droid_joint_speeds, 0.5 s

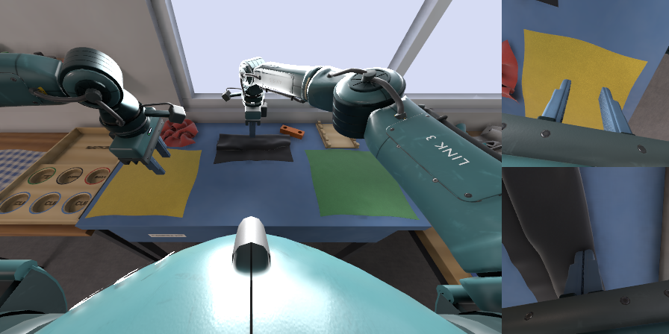R joints 94 -6 -111 35 -71 81 -51, 603 -5 831, 2 0 -100, 100 0 2, 1. L joints 123 57 -116 127 -84 78 -24, 387 219 909, 17 1 -99, -99 1 -17, 40. Torso joints 284. Base. Head 0 49. Camera 107 0 1209, 66 0 -75, 0 -100 0

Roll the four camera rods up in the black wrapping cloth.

[0.02, 0.06, 0.00, 0.14, -0.01, -0.03, 0.08, 0.95, 0.00, 0.00, 0.00, 0.00, 0.00, 0.00, 0.00, 0.64, 0.000, 0.000, 0.000, 0.000, 0.00, 0.00]
